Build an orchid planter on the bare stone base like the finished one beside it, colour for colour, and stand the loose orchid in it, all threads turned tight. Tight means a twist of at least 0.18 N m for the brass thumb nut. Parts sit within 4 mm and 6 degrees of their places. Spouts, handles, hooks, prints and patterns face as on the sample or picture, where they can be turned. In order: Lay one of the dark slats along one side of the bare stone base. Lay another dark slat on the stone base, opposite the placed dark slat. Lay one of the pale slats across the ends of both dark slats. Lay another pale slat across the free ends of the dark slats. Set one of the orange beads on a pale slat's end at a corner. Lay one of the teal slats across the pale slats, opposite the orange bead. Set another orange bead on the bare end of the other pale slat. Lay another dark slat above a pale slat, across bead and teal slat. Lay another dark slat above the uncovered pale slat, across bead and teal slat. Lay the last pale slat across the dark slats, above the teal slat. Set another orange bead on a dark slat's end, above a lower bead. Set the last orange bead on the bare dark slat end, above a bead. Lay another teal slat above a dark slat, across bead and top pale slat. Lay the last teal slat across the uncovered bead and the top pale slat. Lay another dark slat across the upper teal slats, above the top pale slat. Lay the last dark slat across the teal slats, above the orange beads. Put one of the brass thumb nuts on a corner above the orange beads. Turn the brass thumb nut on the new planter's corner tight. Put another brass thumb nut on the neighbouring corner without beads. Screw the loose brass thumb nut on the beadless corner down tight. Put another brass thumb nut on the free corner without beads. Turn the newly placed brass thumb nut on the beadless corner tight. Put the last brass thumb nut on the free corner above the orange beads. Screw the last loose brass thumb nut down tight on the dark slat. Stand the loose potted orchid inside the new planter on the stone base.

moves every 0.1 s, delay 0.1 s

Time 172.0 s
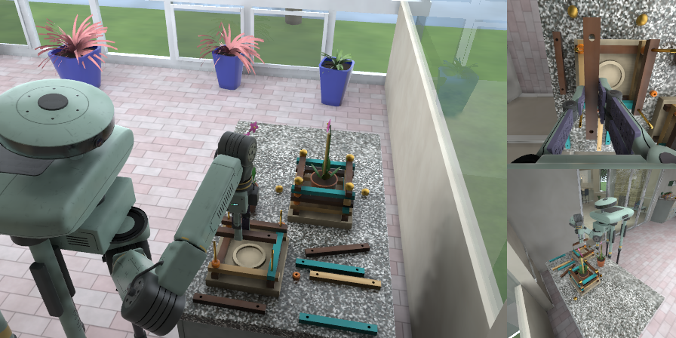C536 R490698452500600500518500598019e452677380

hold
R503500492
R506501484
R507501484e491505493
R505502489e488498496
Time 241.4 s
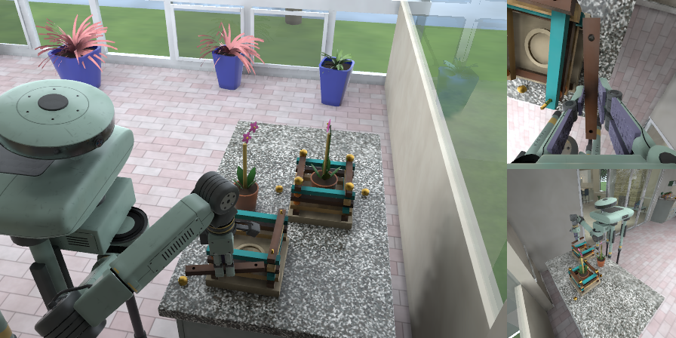C536 R481703430503599510510510401019e417679370

R500489532494469499500
R501494536493466500500
R501497538494465500500
R501499540496465500500
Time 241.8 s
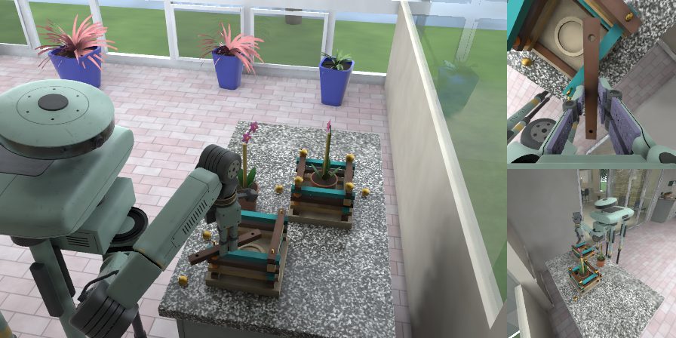C536 R482698442500600503552503415019e433675374

R501500540499465500500
R502501539500466500500
R502501535501470500500
R501501529501475500500
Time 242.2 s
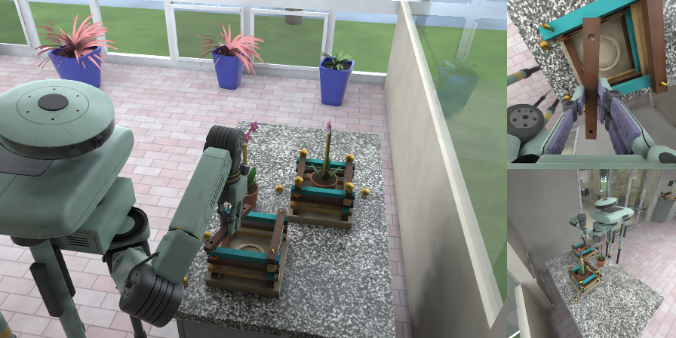C536 R483698460500600499588500453019e453673383

R501501520501482500500
R501500511501490500500
R500500506501495500500
R500500502500498500500
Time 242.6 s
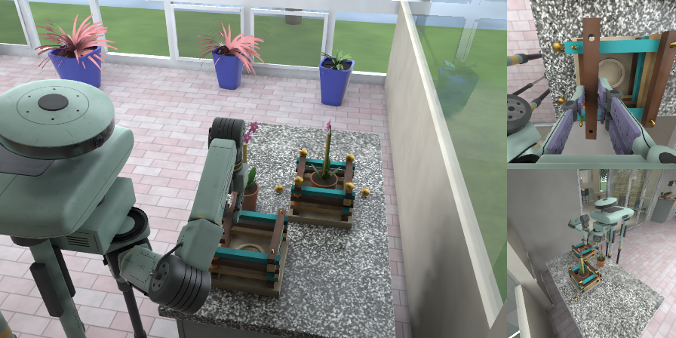C536 R484698468500600500598500478019e463674389

hold
R500500500
hold
hold
R491500497
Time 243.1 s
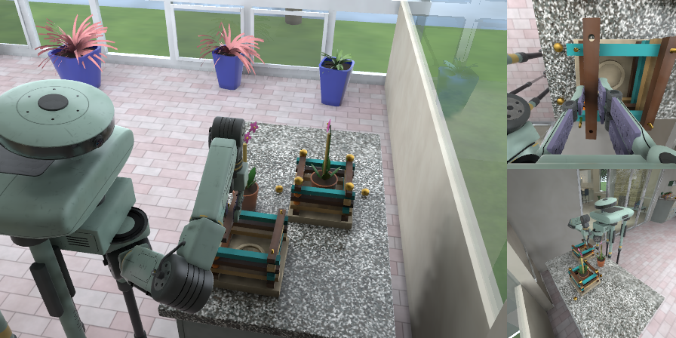C536 R484698469500600500598500481019e464674390

R484500494
R485500493
R489501495500500500500
R494504498
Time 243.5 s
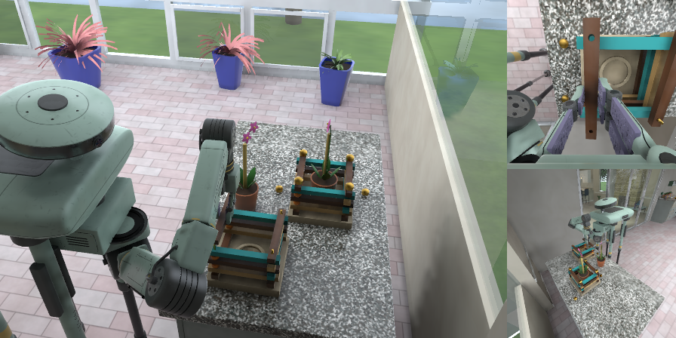C536 R479698468500600500598500481019e462675387

R498506500
R500507500
R501507500
R500506500
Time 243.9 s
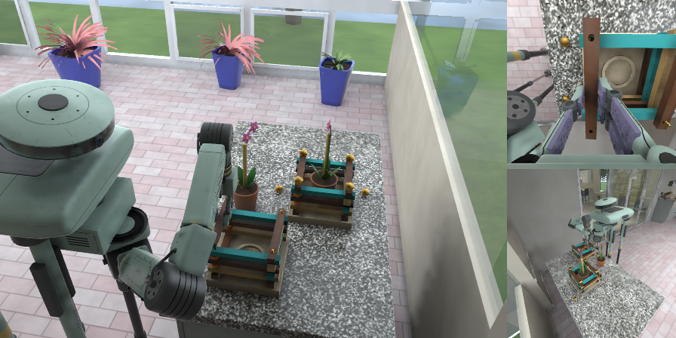C536 R477701467500600500598500481019e461676386

R500505500
R500504500
hold
R500501500
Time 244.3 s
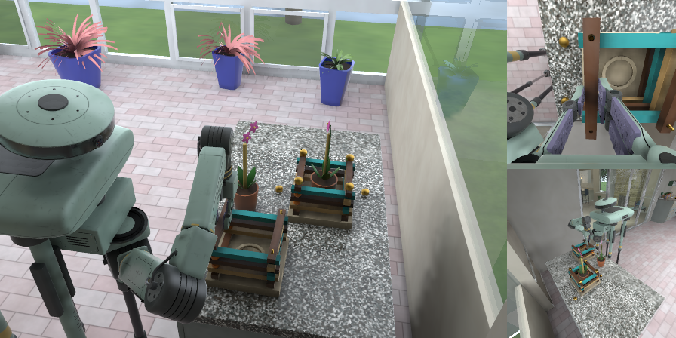C536 R477703467500600500598500481019e461677386

hold
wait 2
R500505500
R500509500
R500508500
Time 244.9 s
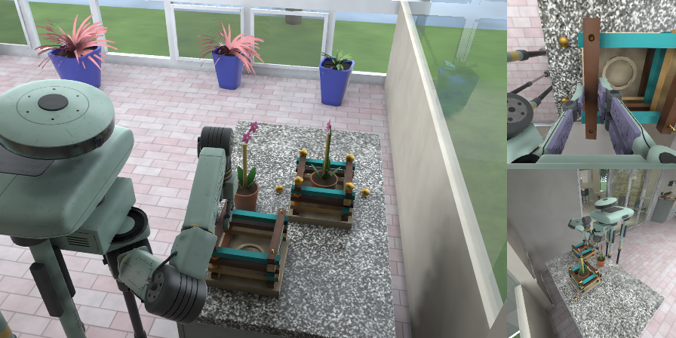C536 R477704467500600500598500481019e461677385

R500505500
hold
hold
R500501500500500500518
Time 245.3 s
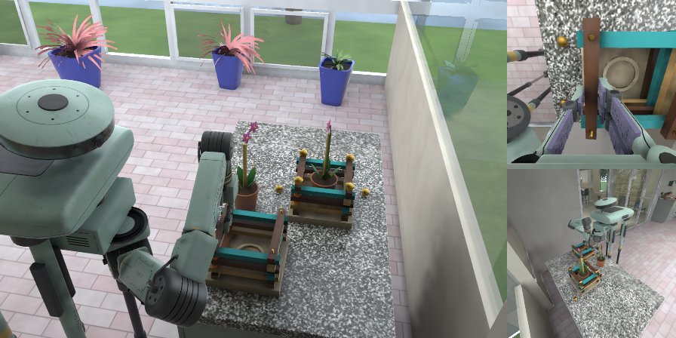C536 R477706467500600500598500481019e461679385

hold
hold
hold
hold
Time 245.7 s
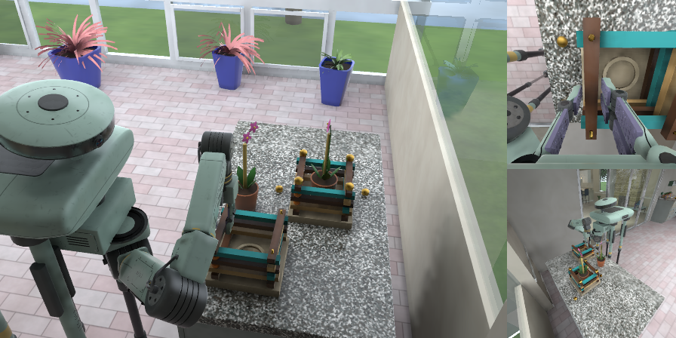C536 R477706467500600500598500481033e461679385

hold
R500498500
R500492500
R499486500
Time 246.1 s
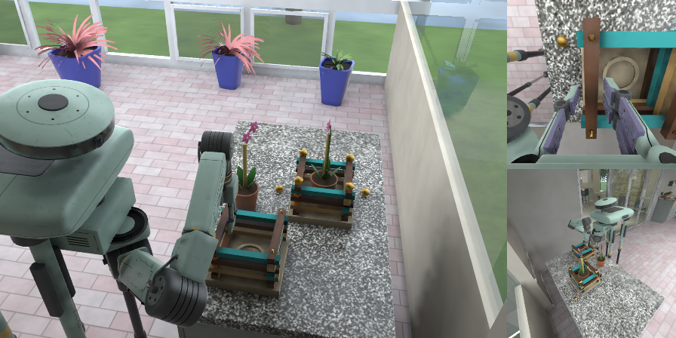C536 R477706467500600500598500481037e461679385

R496482502
R492483506
R484489511
R478497515
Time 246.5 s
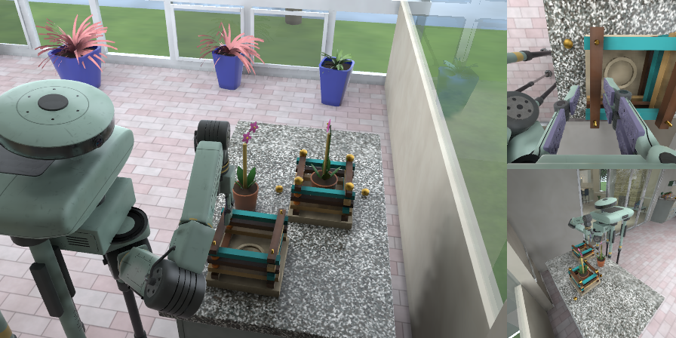C536 R476699468500600500598500481037e461675387

R473506518
R473514521
R478522521e515499513
R485528520e525508515
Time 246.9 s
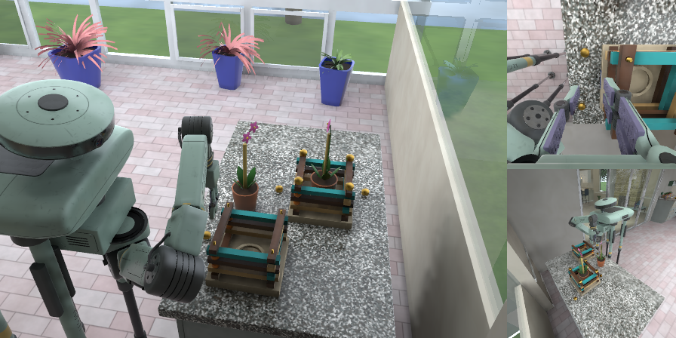C536 R464702477501600500598499481037e461669391

R492536520e532516517
R498539519e530517517
R502536517501499500500e529520516
R504532514e525520514
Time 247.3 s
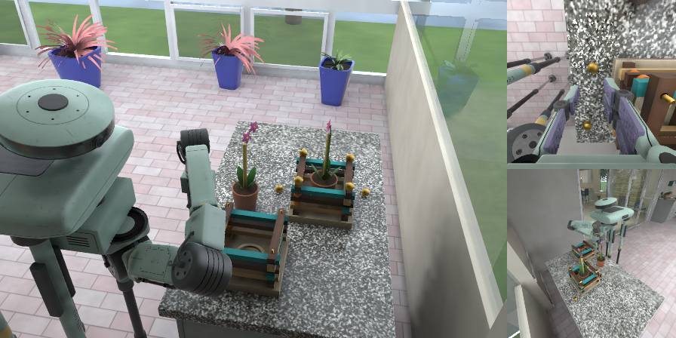C536 R461717486500600499598500481037e473674398

R504524509
R503514505500500500500
R501506503
hold
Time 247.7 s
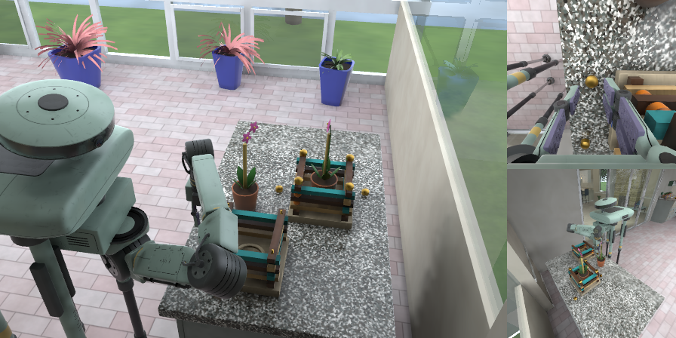C536 R463726490500600500598500482037e480679402

hold
hold
R500510500500500500504
R500519500
R501522500
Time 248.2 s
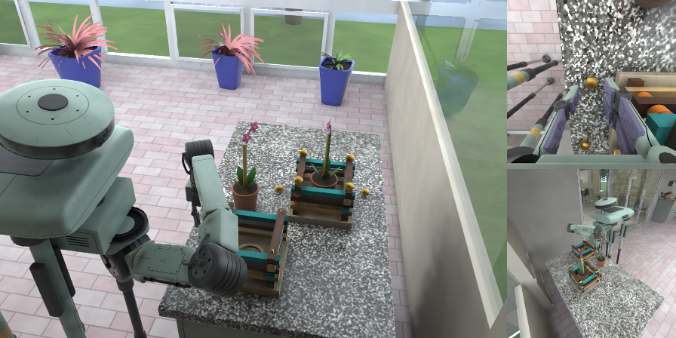C536 R463728490500600500598500482037e480679402

R500520500
R500516500
R500509500
R500504500
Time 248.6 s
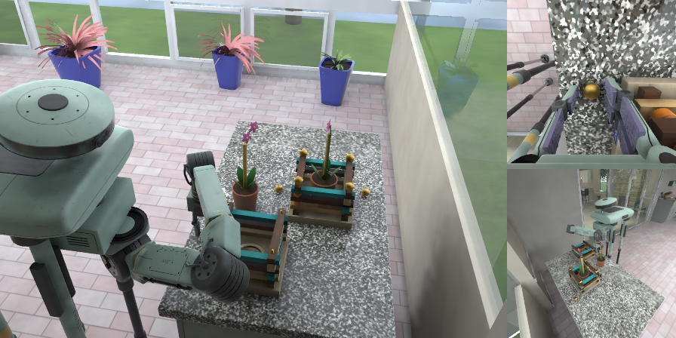C536 R463736490500600500598500482041e482682402

hold
hold
R500500500500500500460
hold
hold
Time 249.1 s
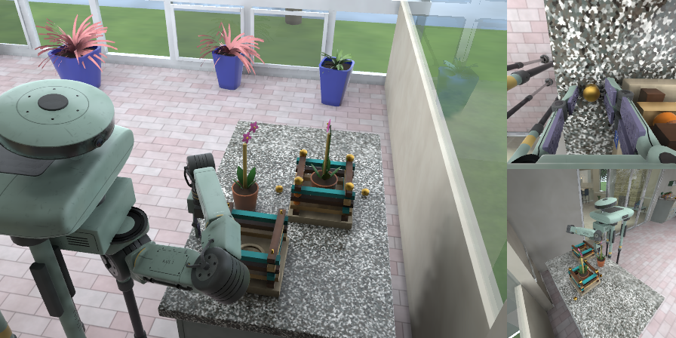C536 R463738490500600500598500482041e482682401

hold
hold
hold
hold
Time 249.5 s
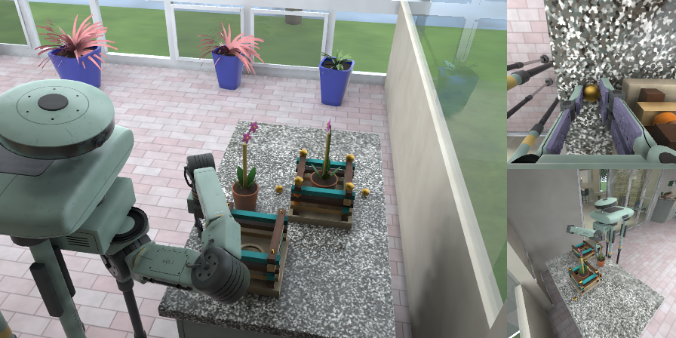C536 R463738490500600500598500482024e482682401

hold
R500499500
R500493500
R500485500500499500500
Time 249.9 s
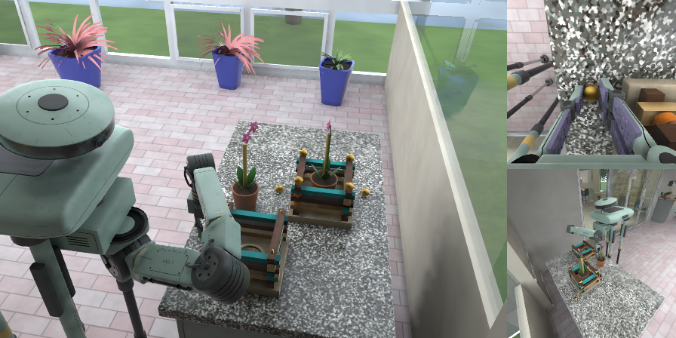C536 R463738490500600500598500482023e482682401

R498474501500497500500
R497467502500493500500
R496467503500483500500
R497472504500475500500
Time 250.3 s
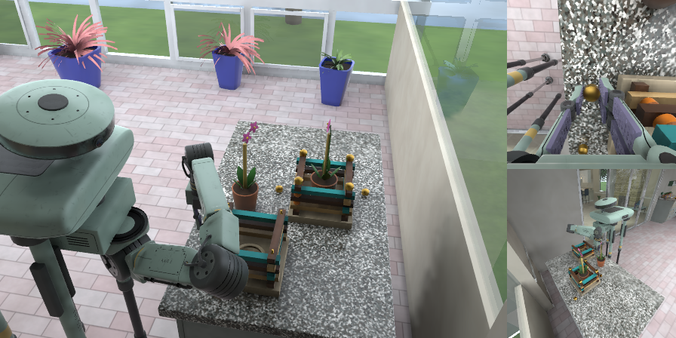C536 R463730490500600500599500485023e481680402

R499476505500470500500
R501479505499466500500
R502482504499465500500
R503485504500466500500e509505513
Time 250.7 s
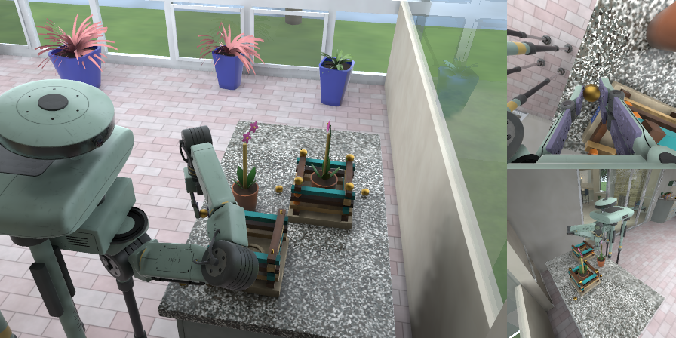C536 R462717492500600500595500530023e487683410

R505485503500466500500e501496506
R506485502500466500500e498493503
R508486500500466500500e497494501
R510486499500465500500e497495500
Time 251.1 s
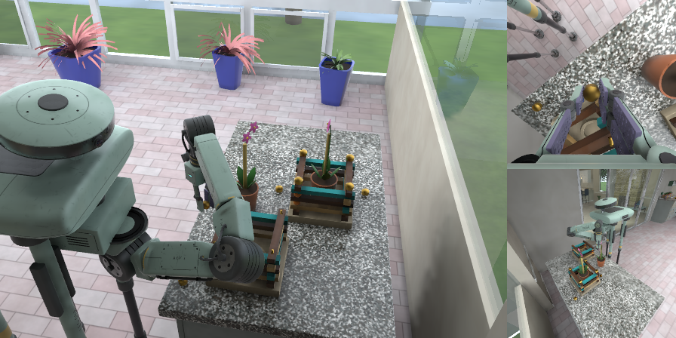C536 R464710493500600500569500572023e490683413

R512486499500465500500e499498501
R513487498500465500500e497496498
R514488497500465500500e494493495
R515488496500466499500e495494495
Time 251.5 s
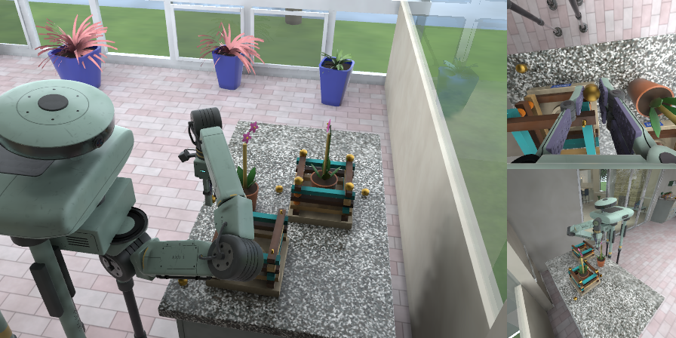C536 R469704493499600500524500597023e489682413

R515489496500466499500e494494495
R515491497500465500500e496496496
R516494497500465500500e496497496
R517496497500466500500e495497494
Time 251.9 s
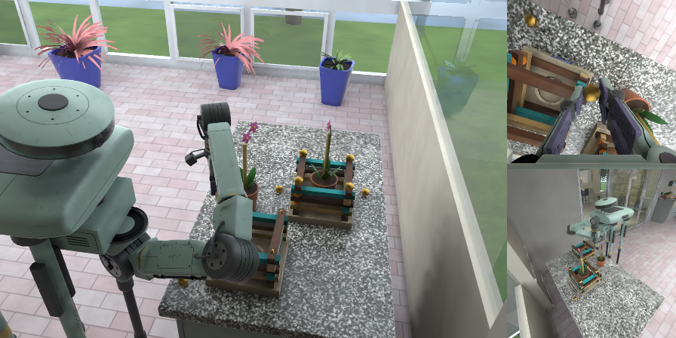C536 R474700491500600500480500598023e486680411

R515498497500470499500e500503498
R512499497500473499500e503506500
R510500498500479500500e502503500
R507499499500487500500e500500499
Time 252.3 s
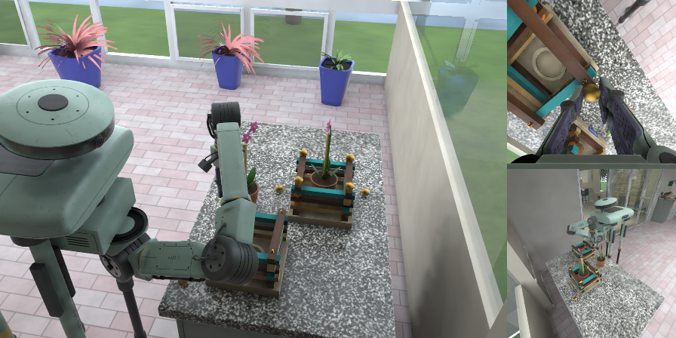C536 R481698489500600500437500577023e486681410

R503499499500493499500e499499499
R501500499500497499500
hold
hold
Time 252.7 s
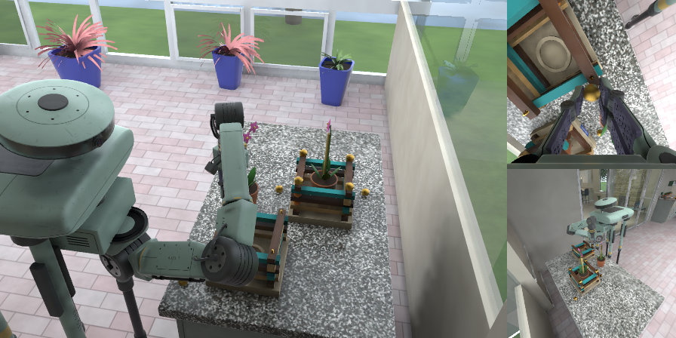C536 R483698489500600500424500565023e486681409

R496500496
R493501492e495500492
R493501491e492497489
R495501494e491494490
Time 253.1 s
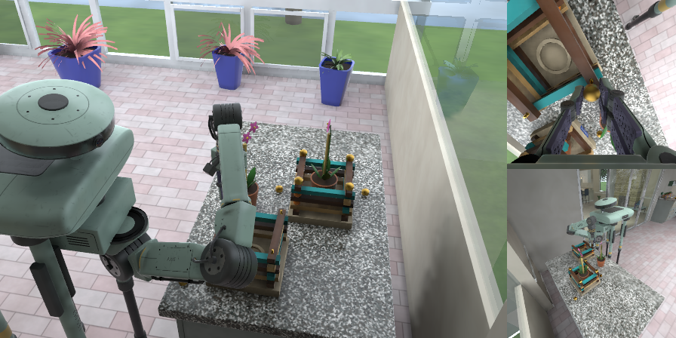C536 R482698488501600500424500565023e485681408

R497503497e491494492
R499506499500500501500e493496494
R500506499e496498496
R500504500
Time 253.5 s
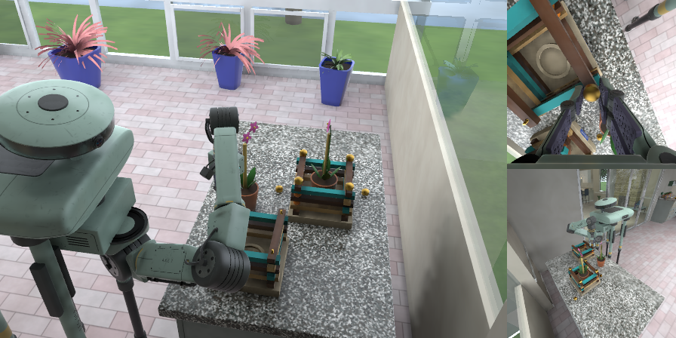C536 R481700485500600500424500565023e481679404

R500505500
R500505500
R500502500
R500501499500504500500
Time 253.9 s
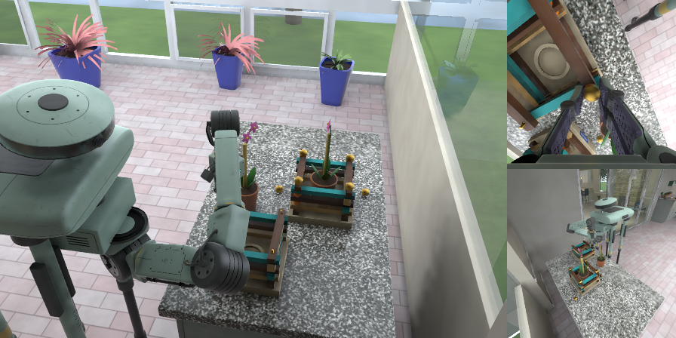C536 R481702485500600500424500565023e481679403

R500501499500522500500
R500501500499543500500e480479491
R499501500499553500500
R499501500500555500500e482484494
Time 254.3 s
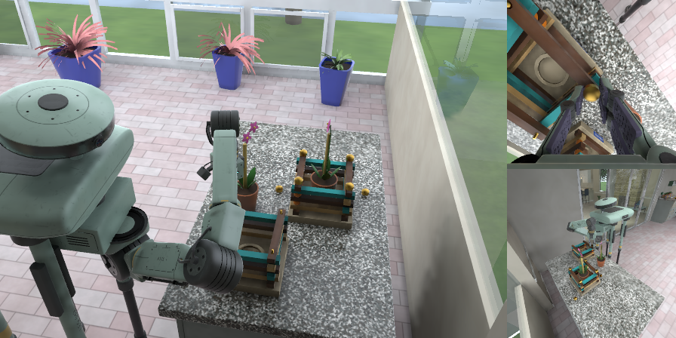C536 R481702485500600500448500585023e477675402

R499501500500555500500e494495498
R499501500499555500500e501500501
R499501500500555500500e501501501
R500501500500555500500e501501501
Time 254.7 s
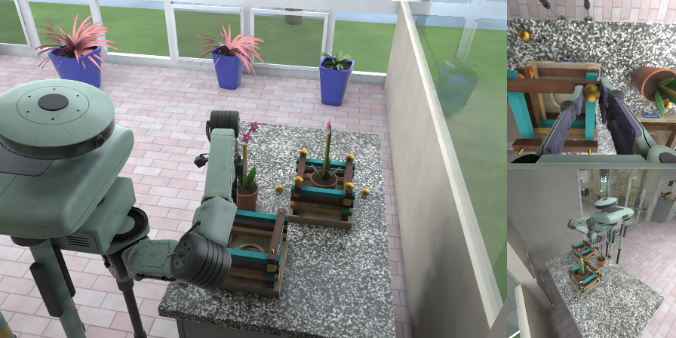C536 R481702485500600500526500597023e472670400

R500501500499554500500e501500501
R500501500500555500500e502501501
R500501501500555500500e502501501
R500501501500555500500e502501501
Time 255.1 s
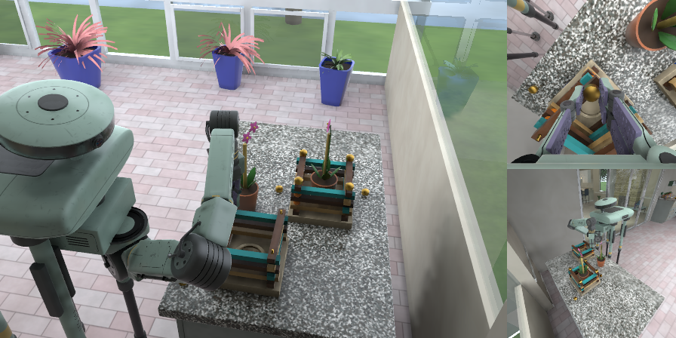C536 R481702485500600500588500548023e473671400

R500501501500554500500e497497500
R500501500500555501500e496496499
R500501500500554500500e498498499
R500501501500555500500e501500501
